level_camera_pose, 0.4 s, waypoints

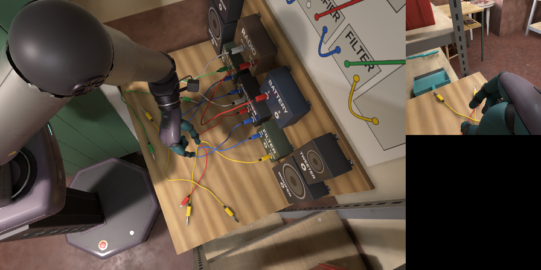R 2 697 187, 58 78 -24, -39 0 -92, 12, tips 15 28 124, 15 66 126, 6 44 74, -10 40 66, -21 39 60. Base. Camera 892, 4 95 30, 100 -4 0
R500674297558578476461500408012t500500500i500500500m500500500r500500500l500500500 B500500500

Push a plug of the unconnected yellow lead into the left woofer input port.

R522704268545577455430500429011
